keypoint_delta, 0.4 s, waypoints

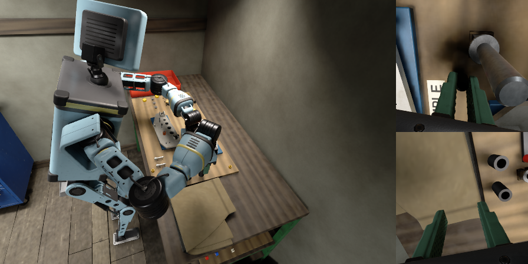R 84 700 557, 1 100 0, -34 0 94, 41. L 29 856 827, 0 100 0, -99 0 -16, 14. Base. Camera 903, 6 67 74, 100 -9 0

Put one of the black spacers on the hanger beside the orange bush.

R500500500 L465437528513500503486500502 B500500500
